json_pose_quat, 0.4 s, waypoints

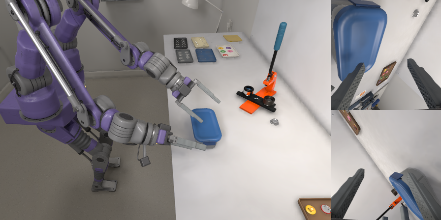R 553 -462 88, 91 0 -42, -33 62 -71, 80. L 616 -330 125, 74 -35 -57, 67 36 65, 80. Camera 457 -878 616, 1 75 -66, 100 -3 -2
{"right": {"position": [0.553, -0.462, 0.088], "rotation": [0.482, -0.368, 0.760, -0.236], "gripper": 0.080}, "left": {"position": [0.616, -0.330, 0.125], "rotation": [0.450, 0.554, 0.693, 0.106], "gripper": 0.080}}

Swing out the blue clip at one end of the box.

{"right": {"position": [0.594, -0.450, 0.068], "rotation": [0.483, -0.371, 0.758, -0.234]}, "left": {"position": [0.617, -0.331, 0.100], "rotation": [0.449, 0.551, 0.695, 0.108]}}
